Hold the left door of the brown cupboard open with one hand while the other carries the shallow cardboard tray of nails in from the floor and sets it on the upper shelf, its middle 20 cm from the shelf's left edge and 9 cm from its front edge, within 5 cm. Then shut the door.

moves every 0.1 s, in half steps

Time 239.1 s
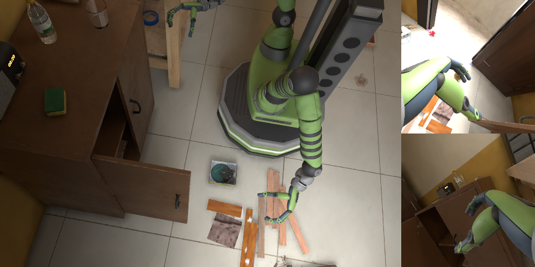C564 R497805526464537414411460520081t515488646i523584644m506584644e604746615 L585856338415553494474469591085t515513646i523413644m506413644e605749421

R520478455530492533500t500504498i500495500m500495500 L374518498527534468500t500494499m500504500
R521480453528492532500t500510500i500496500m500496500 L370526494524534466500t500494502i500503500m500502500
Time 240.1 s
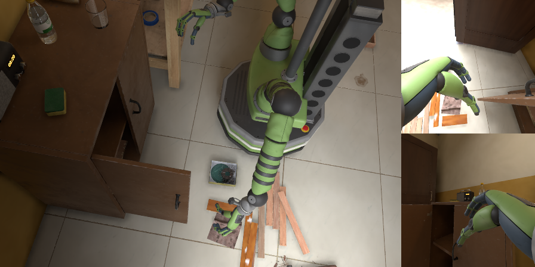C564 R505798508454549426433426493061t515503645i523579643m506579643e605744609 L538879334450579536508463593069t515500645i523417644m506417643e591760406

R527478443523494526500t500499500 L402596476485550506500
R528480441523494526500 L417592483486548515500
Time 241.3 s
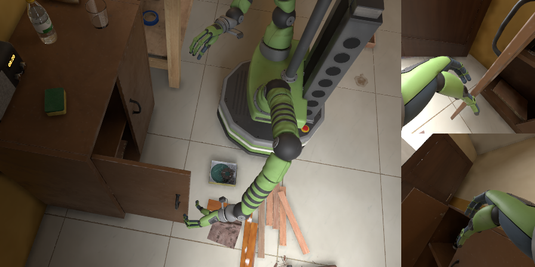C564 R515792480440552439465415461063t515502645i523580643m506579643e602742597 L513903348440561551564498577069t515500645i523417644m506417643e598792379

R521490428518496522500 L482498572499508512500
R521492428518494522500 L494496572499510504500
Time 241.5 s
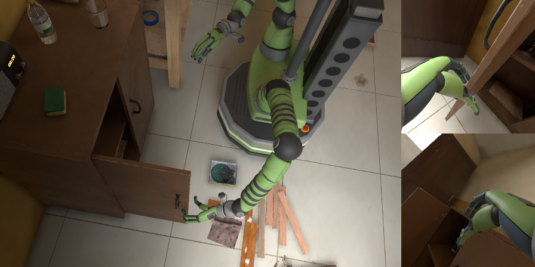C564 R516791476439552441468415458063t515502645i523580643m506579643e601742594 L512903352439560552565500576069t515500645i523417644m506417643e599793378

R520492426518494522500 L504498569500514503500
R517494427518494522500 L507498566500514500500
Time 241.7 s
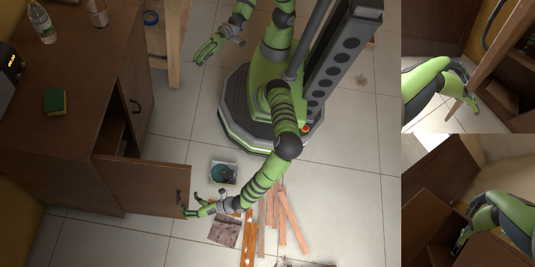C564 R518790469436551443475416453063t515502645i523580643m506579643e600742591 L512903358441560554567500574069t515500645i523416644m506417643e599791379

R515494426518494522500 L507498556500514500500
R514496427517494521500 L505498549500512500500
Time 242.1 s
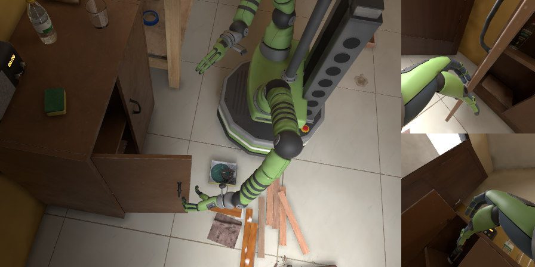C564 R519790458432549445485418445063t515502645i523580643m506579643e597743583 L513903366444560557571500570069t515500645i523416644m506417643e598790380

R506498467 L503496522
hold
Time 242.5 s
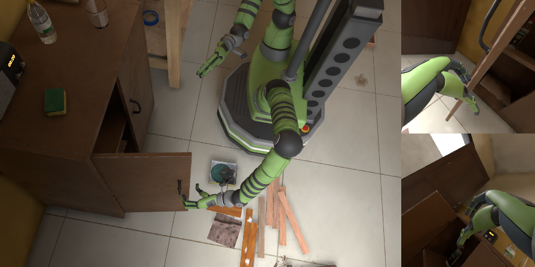C564 R520790455431548445489419443063t515502645i523580643m506579643e596743580 L513903368445560558573500568069t515500645i523416644m506417643e598789380

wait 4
R503498502 L502496501
hold
hold
hold
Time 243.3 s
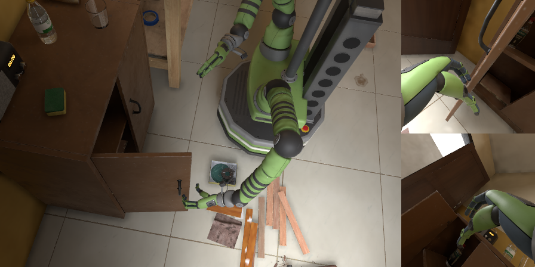C564 R520790455431548445489419443063t515502645i523580643m506579643e596743580 L513903368445560558573500569069t515500645i523416644m506417643e598789380

L500496500
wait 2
R502500491503498505500 L517496501500504503500
R502502478507498511500 L537496501501510506500
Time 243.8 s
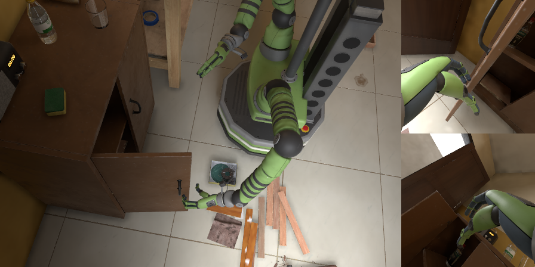C564 R520790455431548445489419443063t515502645i523580643m506579643e596743580 L513903368445560558573500568069t515500645i523416644m506417643e598789380

R503502454514498518500 L558494504500520510500
R505500435519496525500 L565492511500530516500
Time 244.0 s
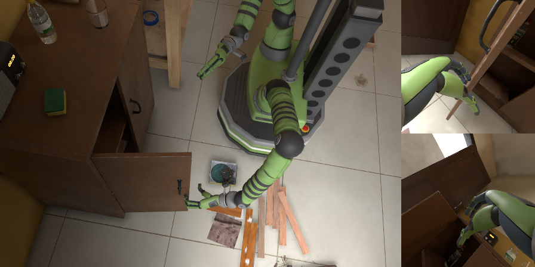C564 R520790453430547446492420441063t515502645i523580643m506579643e595744578 L517902368446559560575502566069t515500645i523416644m506417643e600789380

R507496419522494527500 L566494519500538520500
R510492409523490529500 L564496525501542521500t500497500i500503500m500502500e527538478
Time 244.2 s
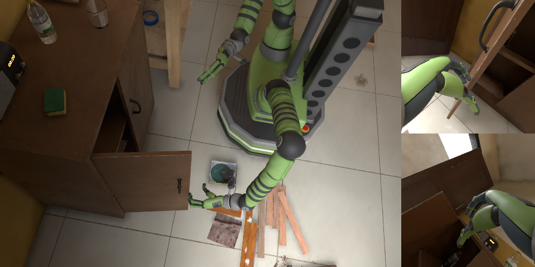C564 R520790447427545448498423436063t515502645i523580643m506579643e594745573 L522902369449557565580505559069t515500645i523416644m506417643e601791379

R514488404523488529500 L558500530500546523500t500492501i500508500m500508500
R515486400525488527500 L555504530501548524500t500488501i500512500m500512500
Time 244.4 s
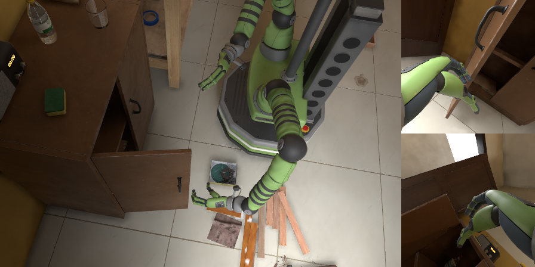C564 R520789440426543449505427432063t515502645i523580643m506579643e593745568 L527902371453554570586510550062t515496645i523419644m506419643e603794377

R517484397526486525500 L551508532500548526500t500488501i500512500m500512500
R519482395524486524500 L548512533500548526500t500488501i500512500m500512500
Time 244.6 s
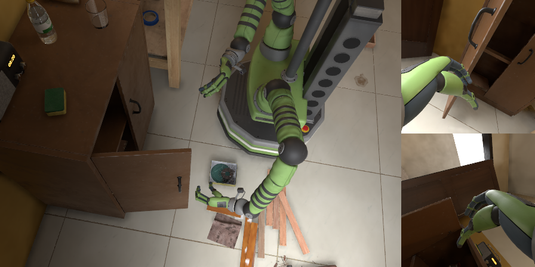C564 R522788432424541449512432427063t515502645i523580643m506579643e593747563 L531902374459551576591516539045t515488646i523428644m506428643e604798375

R519480395524484524500 L547516534500548526500t499489500i500512500m500512500
R519480395524484524500 L545518533500548526500t499495500i500506500m500505500
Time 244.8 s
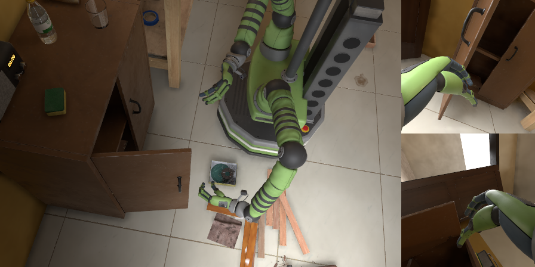C564 R523787425424540449519438424063t515502645i523580643m506579643e592748557 L534903377465549580594522528031t515481647i523435644m506436644e605802374

R517482397523482523500 L544524535500548526500t500496500i500505500m500505500
R516484398523482523500 L542528533499546524500t500497500i500501500m500501500
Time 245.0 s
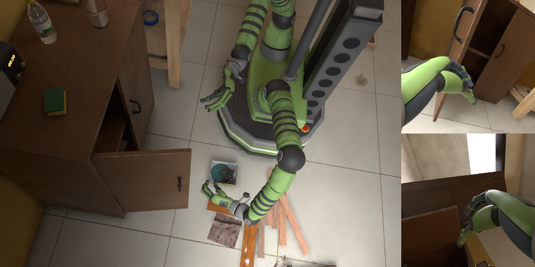C564 R524786417424538448526445421063t515502645i523580643m506579643e592750552 L538905379472547584595528516026t515479647i523438644m506438644e605807372

R511486402521482522500 L541536535497546526500t501492500i500505498m500503499
R508488405520484523500 L540540536497546526500t500498500i500501500m500501500
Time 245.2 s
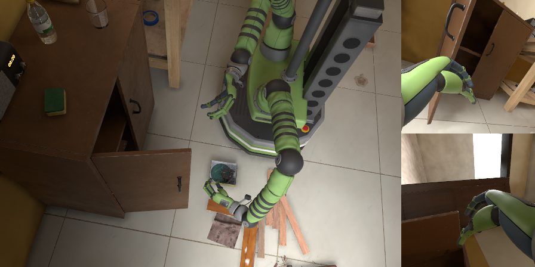C564 R525785411424538447531449420063t515502645i523580643m506579643e591753547 L541906381477546586594533508023t515477647i523439644m506439644e604812371

R506492408520484523500 L540546536498546529500t500502500
R504494411517484524500 L540550536497546530500i500499501
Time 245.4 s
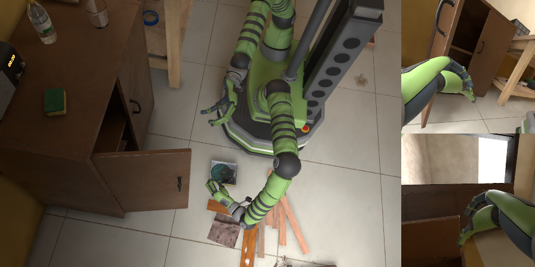C564 R525784402424536446538457418063t515502645i523580643m506579643e589756541 L545910385486545588591541494020t515475647i523440643m506440643e603817369

R500498416516486525500 L538556535497544530500
R496502421514488524500 L537562537494544531500
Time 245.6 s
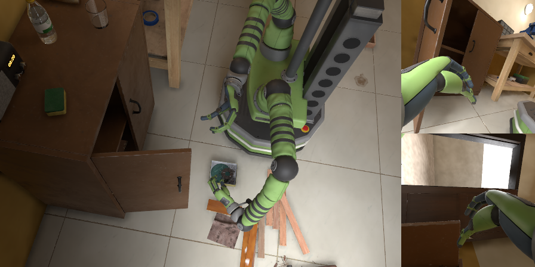C564 R526783395424534444544463418063t515502645i523580643m506579643e587760536 L548914387493545589586548483022t515477647i523440644m506440644e602823368

R492506425513488525500 L536568536493544532500
R492510430511490524500 L537574534491542534500
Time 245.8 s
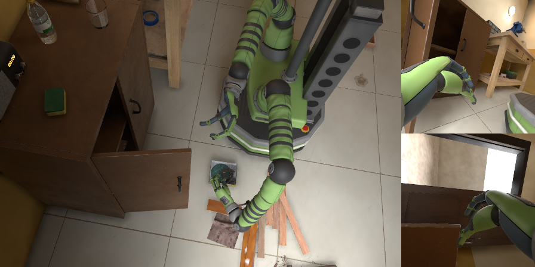C564 R525784389424531443549469418063t515502645i523580643m506579643e585764532 L551919390499546589580554473022t515478647i523440644m506440644e601829368

R485514438510490526500 L537578534490540533500
R482518442509492525500 L534584534488540534500
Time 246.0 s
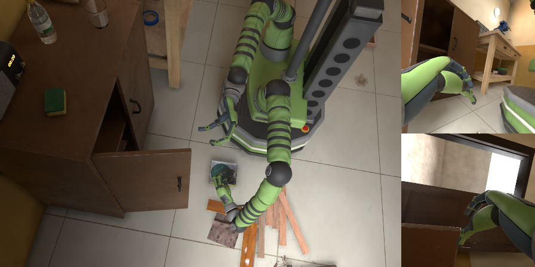C564 R524785384423528442552475419063t515502645i523580643m506579643e583769527 L554925392504549587571560464022t515478647i523440644m506440644e599835368

R480522448509494525500 L534586534487538536500
R476524453506496525500 L531592532486538537500
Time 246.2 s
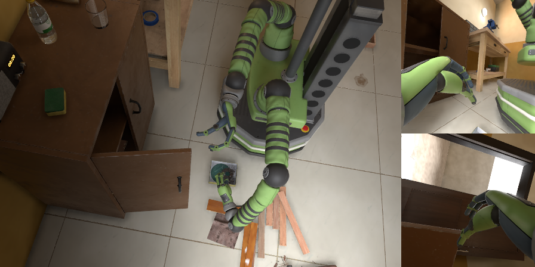C564 R523786380423524441556480419063t515502645i523580643m506579643e580774523 L557932395508552585562564455022t515478647i523440644m506440644e597840368

R474528459506498525500 L531594529484536536500
R470530464504498524500 L528596529483534538500
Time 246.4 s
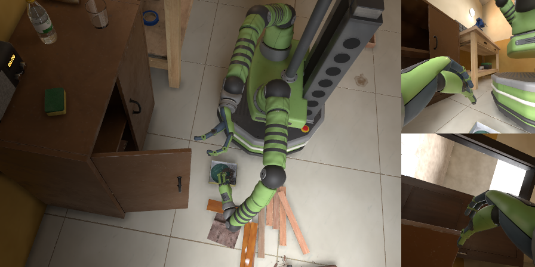C564 R521788376422520441557485419063t515502645i523580643m506579643e579779520 L559939397511556582551568447022t515478647i523440644m506440644e596846368

R469530468503500522500 L526598528482534536500
R468530473501500521500t500503500i500498500m500498500 L525598527480532538500
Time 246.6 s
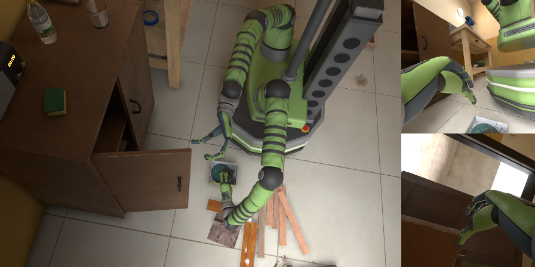C564 R518790373421517441558490419063t515502645i523580643m506579643e577783517 L561947399512560579540570441022t515478647i523440644m506440644e595851369

R469532475501502521500t500505500i500495500m500496500 L522598527480532538500
R468530480501502518500m500496500 L520600526478532538500
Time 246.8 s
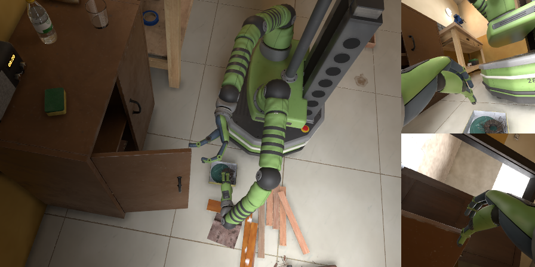C564 R516792371420512441558493419058t515505646i523578643m506577643e576788514 L563954401512565575528570434022t515478647i523440644m506440644e593855370

R470530484501502518500t500505500i500496500m500496500 L515600527478532538500
R471526485500502516500t500503500i500496500m500496500 L513602525476532537500
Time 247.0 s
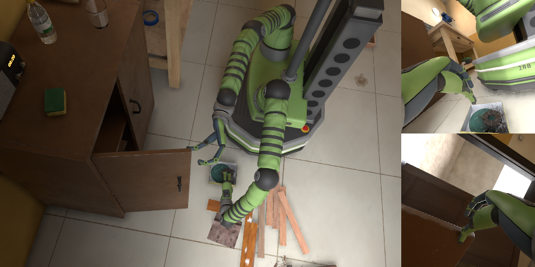C564 R513794370419509442558496419051t515509646i523575643m506575643e575792512 L565962402511570570515569429022t515478647i523440644m506440644e592858371

R473522489500502513500t500503500i500498500m500499500 L509604525476530534500
R476518489500502510500t500508501i499495499m500498500 L506602522479528530500
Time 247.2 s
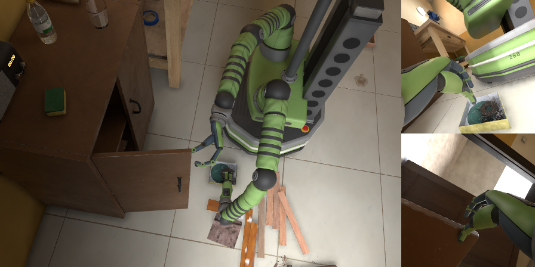C564 R511796369419506442558498419047t516511646i523572643m506572643e574796511 L565970404510575565503565424022t515478647i523440644m506440644e591862372

R481512492m500498500 L504590518483520522500
R485508496499502504500t500507501i499495500m500497500 L500572513489514514500
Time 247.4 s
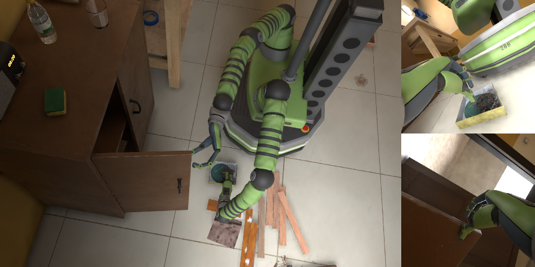C564 R509797368418504442558500418040t515516647i523570643m506572643e574799509 L565978405509579561494561421022t515478647i523440644m506440644e589866373

R491504498t499498499i500498501m500497500 L499546507
Rt499496499i501498501m500496500
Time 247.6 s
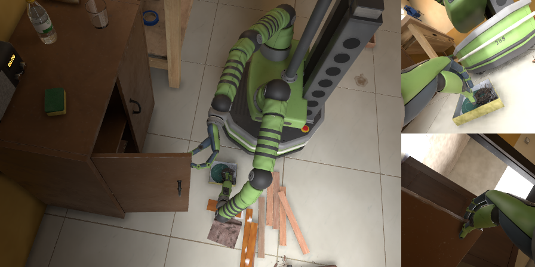C564 R508798367418504443557500418036t516518647i522568643m506570643e574801508 L565982406508580559491560420022t515478647i523440644m506440644e588869375

Ri501497500m500496500
Ri500496500m500496500
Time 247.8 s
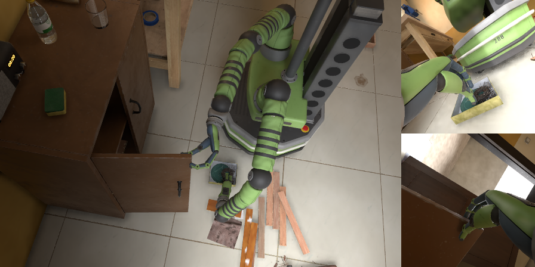C564 R508798367418504443557500418037t515515646i523567644m506567643e574802508 L565984406508581558489559420022t515478647i523440644m506440644e588870375

Ri500495500m500496500
Rt500499500i500496500m500496500
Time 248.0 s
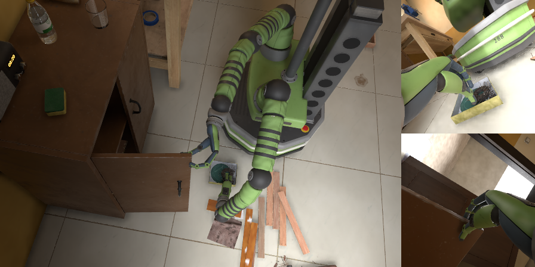C564 R508798367418503443557500418035t515515646i523564644m506565643e574802508 L565984406508581558489559420022t515478647i523440644m506440644e588870375

Ri500496500m500496500
Ri500495500m500496500
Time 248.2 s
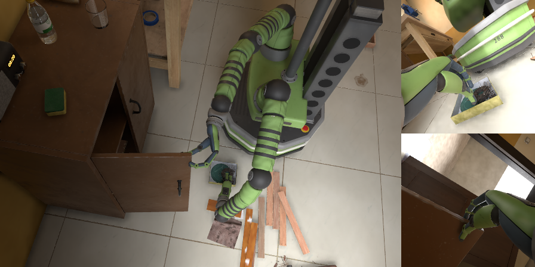C564 R508798367418503443557500418033t515514646i523561644m506562643e574802508 L565984406508581558489559420022t515478647i523440644m506440644e588870375

R503496502m500496500
Ri500495500m500496500
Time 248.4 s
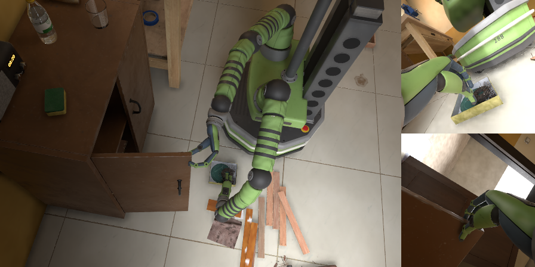C564 R508798367418503443557500418030t515514646i523558644m506560643e574802508 L565984406508581558489559420022t515478647i523440644m506440644e588870375

R505496504i500495500m500496500
Ri500495500m500496500
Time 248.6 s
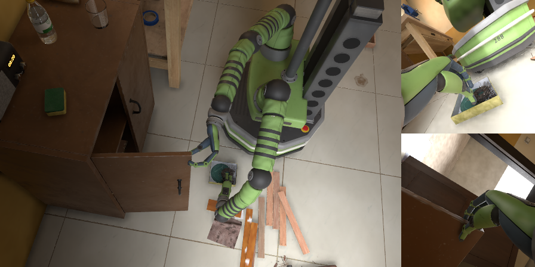C564 R508798367418503443557500418028t515514646i523556644m506557643e574802508 L565984406508581558489559420022t515478647i523440644m506440644e588870375

Ri500495500m500496501
Ri500495500m500496500
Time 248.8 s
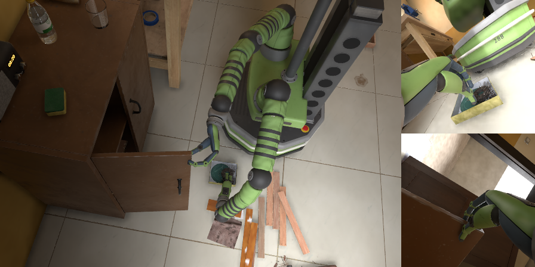C564 R508798367418503443557500418025t515514646i523553644m506555643e574802508 L565984406508581558489559420022t515478647i523440644m506440644e588870375

Ri499500500m500495500
Ri500501500m500495500
